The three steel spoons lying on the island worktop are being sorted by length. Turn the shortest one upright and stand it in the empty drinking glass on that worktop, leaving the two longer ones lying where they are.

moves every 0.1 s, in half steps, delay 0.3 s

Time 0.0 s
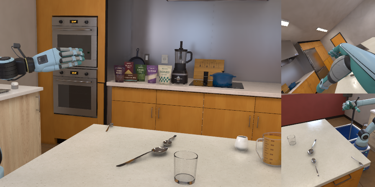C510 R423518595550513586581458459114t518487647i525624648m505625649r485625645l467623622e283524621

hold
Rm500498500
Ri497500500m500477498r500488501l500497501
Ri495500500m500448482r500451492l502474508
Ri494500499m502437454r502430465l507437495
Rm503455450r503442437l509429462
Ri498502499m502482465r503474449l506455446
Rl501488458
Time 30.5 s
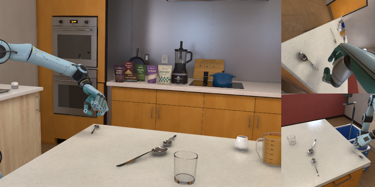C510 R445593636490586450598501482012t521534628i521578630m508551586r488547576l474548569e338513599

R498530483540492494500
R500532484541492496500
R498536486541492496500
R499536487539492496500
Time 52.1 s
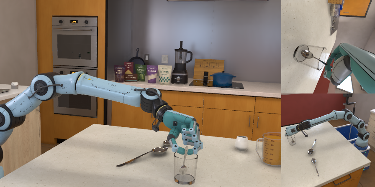C510 R541586492496553415600500496000t521544628i522565629m508553579r488550570l475548564e408546567

R503426558507500499500t500489500i499511500m499500506r500499505l501499505
R504414568511500498500t499489500i499511500m499500503r500500502l500500502
R502404570517500498500t499490501i499509500m500500503r500500502l500500502
R501404568518500500500t499495500m500500502
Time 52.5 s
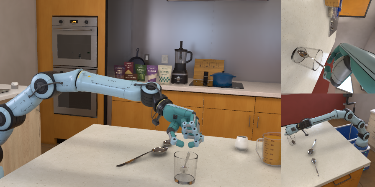C510 R541580497496554416600500496005t521539628i521572629m508551583r488548574l474547567e407544570

R502418557520500501500r500500502
R501438541517500501500
R503466524
R501486510504500499500
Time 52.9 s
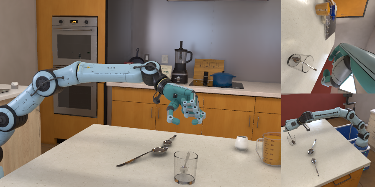C510 R542564509497561421600500496023t520527628i520584629m507552588r488548578l474547571e408543574

R500496503
hold
hold
hold
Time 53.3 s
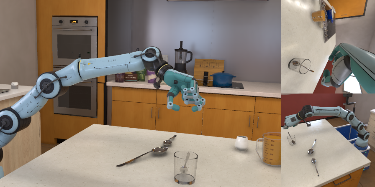C510 R542556515497567426600500496023t520527628i520585629m507552588r488548579l474547571e411545574

hold
hold
hold
hold
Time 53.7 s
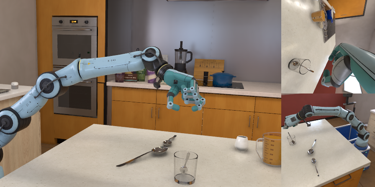C510 R542556515497567426600500496023t520527628i520585629m507552588r488548579l474547571e411545574

hold
hold
hold
hold
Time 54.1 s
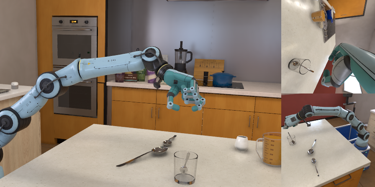C510 R542556515497567426600500496023t520527628i520585629m507552588r488548579l474547571e411545574

done
